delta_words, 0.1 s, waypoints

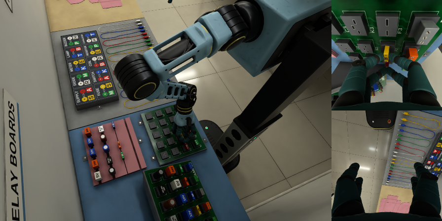R 112 501 894, 0 100 0, -83 0 -55, 112, tips 19 -66 131, 19 66 131, -19 66 131, -19 -66 131. L 159 830 372, 10 87 -48, 94 8 34, 1, tips 18 8 129, 19 -9 130, -19 -4 128, -19 5 128. Base. Camera 1684, 8 85 52, 100 -10 0

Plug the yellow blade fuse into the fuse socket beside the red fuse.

R right 0 L up 8 tipaway 0 close 1t500501500i500499500m500499500r500501500 B500500500
